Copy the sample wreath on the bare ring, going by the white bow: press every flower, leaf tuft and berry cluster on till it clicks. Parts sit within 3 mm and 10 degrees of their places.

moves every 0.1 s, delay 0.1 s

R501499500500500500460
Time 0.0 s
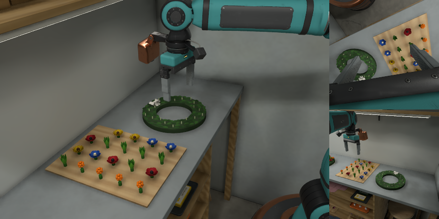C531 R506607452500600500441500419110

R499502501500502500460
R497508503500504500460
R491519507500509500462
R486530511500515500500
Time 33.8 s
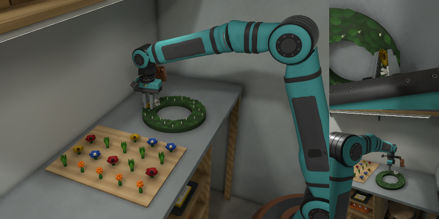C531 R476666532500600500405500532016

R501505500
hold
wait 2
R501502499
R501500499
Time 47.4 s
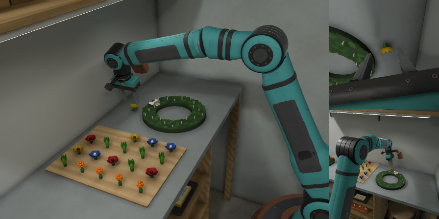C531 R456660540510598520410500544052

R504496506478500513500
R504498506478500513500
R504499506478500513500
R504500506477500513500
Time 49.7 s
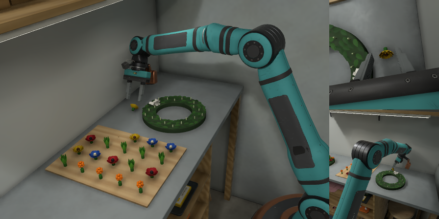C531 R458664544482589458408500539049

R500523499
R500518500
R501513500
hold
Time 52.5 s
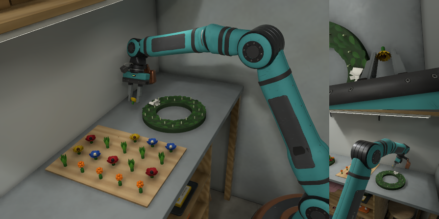C531 R458664545487594468407500538030

R501487500524500489500
R499489498524500489500
R499492496524500489500
R498494495524500489500
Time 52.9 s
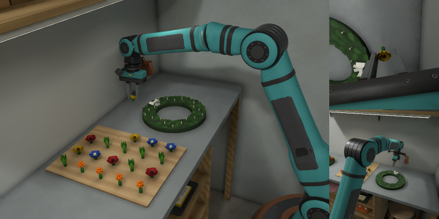C531 R458661545497600492407500538030

R498498494525500489500
R498501495525500489500
R499505496525500489500
R500507499524500489500
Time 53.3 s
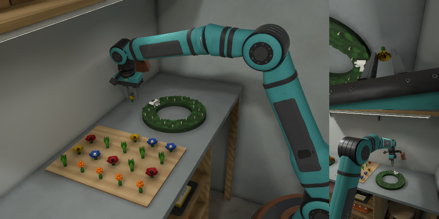C531 R458660544508598519407500538030

R502508502523500489500
R503509503521500490500
R502513503515500493500
R502518502509500496500
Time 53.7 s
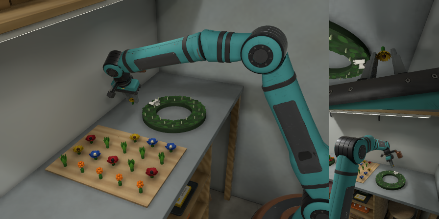C531 R458663544517589542408500538030

R501520501
R501518500
R501513499
R501508500
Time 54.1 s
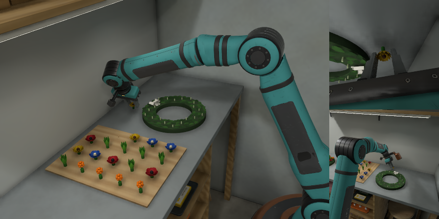C531 R458670544519586547407500538030

R501504500
hold
hold
hold
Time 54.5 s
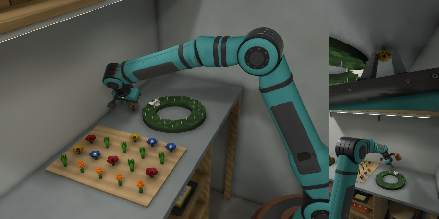C531 R458671544519586546407500538030

hold
hold
hold
hold
hold
R501498500500500500516
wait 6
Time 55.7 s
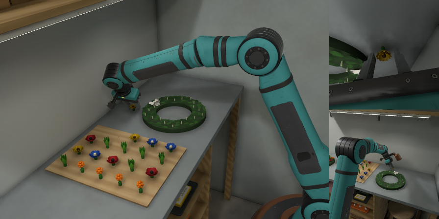C531 R458671544519586546407500538046

hold
R501495500
R501489500
R501478500
R501465500499499501500
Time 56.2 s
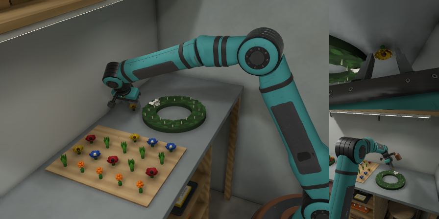C531 R458670544519586546407500538046

R501461499495499502500
R501466498488499505500
R500474497483499508500
R500480497479498510500
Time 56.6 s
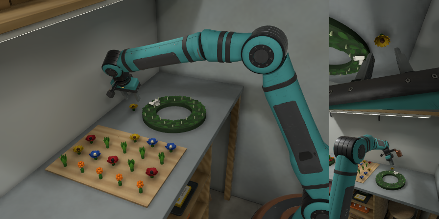C531 R458659544517590541407500537046

R500486498478498510500
R501495499477497510500
R501503501477498510500
R501509501479498510500
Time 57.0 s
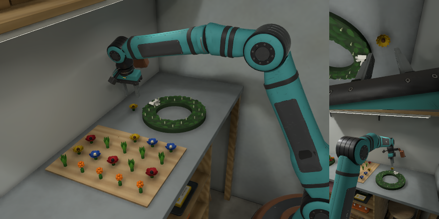C531 R458656543508598519406501535046

R501508502483499508500
R501505501489499505500
hold
hold
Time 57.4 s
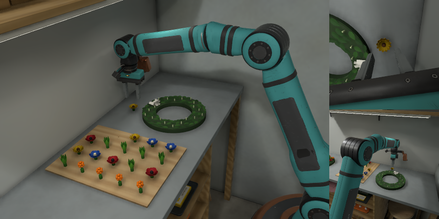C531 R458659544501600501406500534046

R501499499
hold
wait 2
R500507499
R500515498
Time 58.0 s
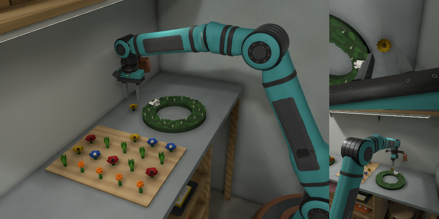C531 R458659544500600500406500533046

R500525497
R500530497
R500527498
R500520499
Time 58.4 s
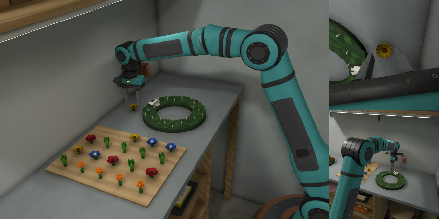C531 R457668543500600500406500533046

R501512499
hold
hold
R501499500500500501486
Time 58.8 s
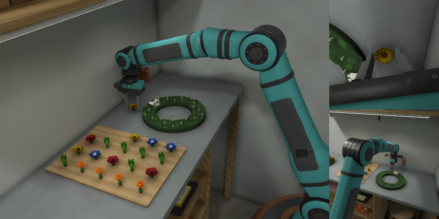C531 R457671543500600500406500533046

hold
hold
hold
hold
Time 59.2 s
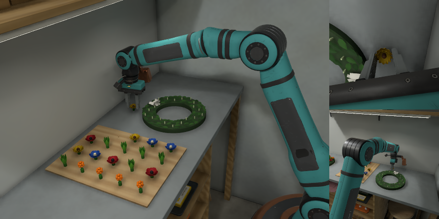C531 R457671543500600500406500533033

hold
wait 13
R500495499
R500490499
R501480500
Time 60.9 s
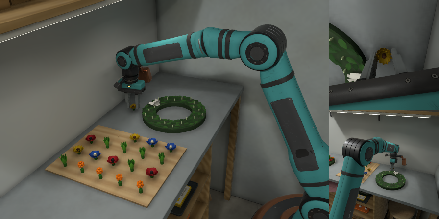C531 R457670543500600500406500533032

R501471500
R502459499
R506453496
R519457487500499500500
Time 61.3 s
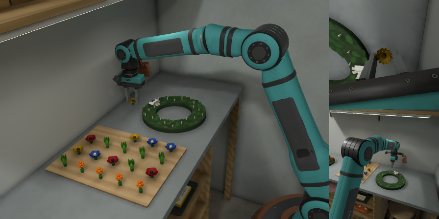C531 R457662543500600500406500533034

R533469478500499500497
R543486471500498500500
R544500470
R537508475
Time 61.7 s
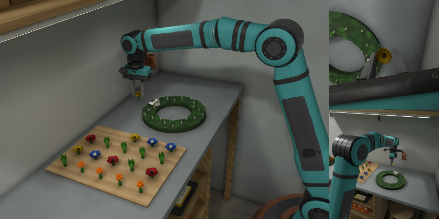C531 R469653536499600500405499532032

R527509482
R517505489
hold
hold
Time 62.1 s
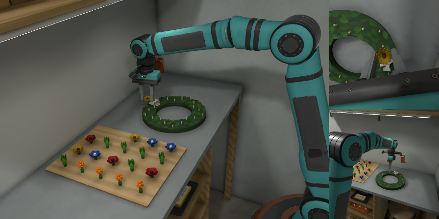C531 R475656532499600500405500532031

R502499499
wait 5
R500504500
R500510500
R500517499
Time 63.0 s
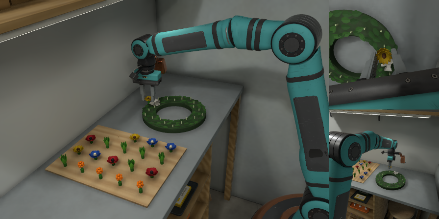C531 R476656532500600500405500532031

R500522499
R500524499
R500523500500500500490
R501520500500500500490
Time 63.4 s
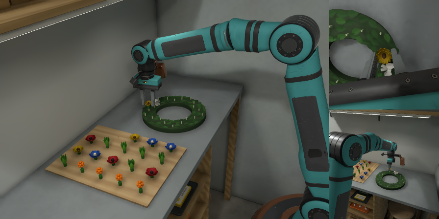C531 R475662532500600500405500532031

R501517500500500500490
R501514500500500500490
R501511500500500499490
R501504500500500499490
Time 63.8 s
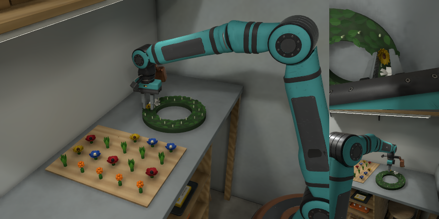C531 R475666532499600500405499532022

R501501500500500499490
R501500500500500500491
R501500500500500500491
R501500500500500500491
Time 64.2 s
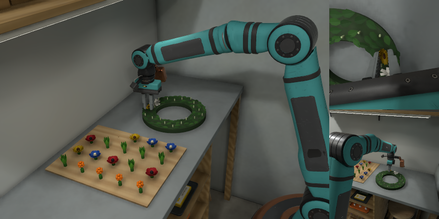C531 R475666532500600500405500532017

R501500500500500500492
hold
hold
hold
hold
R501499500
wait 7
R501499500500500500526
hold
hold
hold
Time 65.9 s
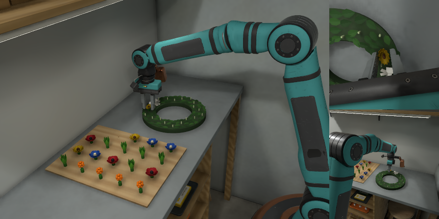C531 R475666532500600500405500532042

R501497499
R501491499
R501483498
R501471494
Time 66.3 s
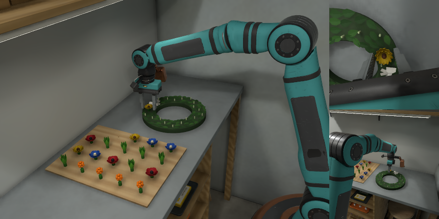C531 R476666532500600500405500532042

R501462485
R502463467
R503470449
R504482435
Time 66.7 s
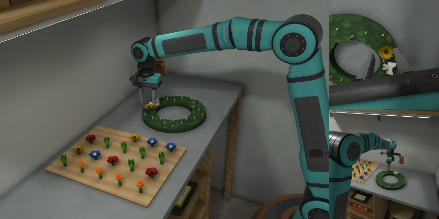C531 R476657528500600500405500532042

R504490429500501500503
R505497427
R504500427
R505504427
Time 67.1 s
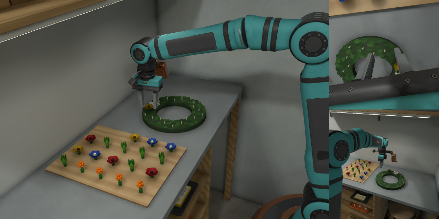C531 R478652505500600500405500532045

R505508428
R505512432
R504515439
R503514453499501500500
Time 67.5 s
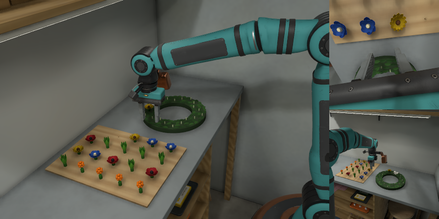C531 R480655484500600500405500533045

R503511466
R502506481
R502502490
R501500496500500500500
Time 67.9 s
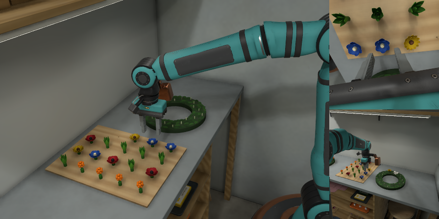C531 R481659473500600500406500533045

R501499499
hold
hold
R502505500
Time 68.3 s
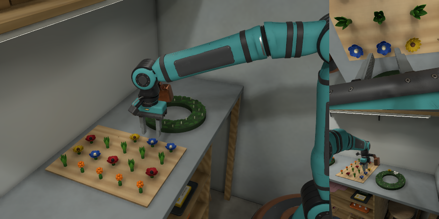C531 R481659473500600500406500533045

R502512500
R502520500
R502525500
R501523500
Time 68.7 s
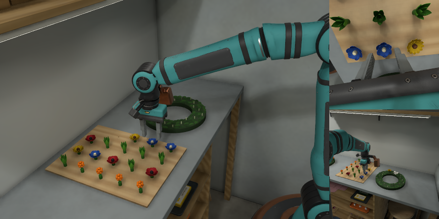C531 R482664473500600500406500533045

R501517500
R501510500
hold
hold
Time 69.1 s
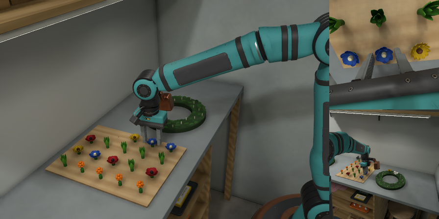C531 R482669473500600500406500533045

R501499500500500500486
hold
hold
hold
